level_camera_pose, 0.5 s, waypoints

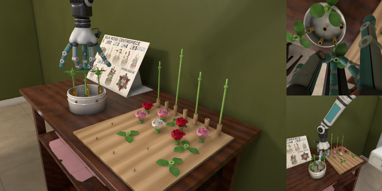R -224 215 823, -2 100 -1, 20 -1 -98, 14, tips 0 -7 146, 96 -31 143, 13 15 145, -12 13 146, -89 -29 145. Base. Camera 418, 1 37 93, 100 -3 0
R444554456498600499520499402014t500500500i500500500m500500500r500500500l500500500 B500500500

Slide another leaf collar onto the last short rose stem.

R444559456499600499522499402000t500503498i505498496m497497499r504497497l499500499
